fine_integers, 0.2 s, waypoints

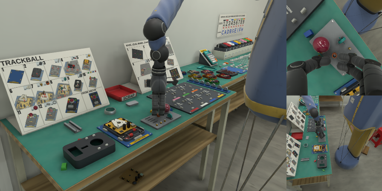R 513 -136 22, -1 0 -100, -46 89 0, 17, tips 0 -20 159, 15 19 160, -15 19 160. Camera 165 733 483, 40 -83 -38, -90 -44 3
51300,-13584,2193,7344,-30446,-3,1695,0,-2048,15856,1517,1896,16020,-1517,1897,16024

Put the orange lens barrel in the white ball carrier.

51428,-13565,1631,7105,-30502,59,1699,0,-2069,15796,1517,1922,16049,-1517,1887,16058
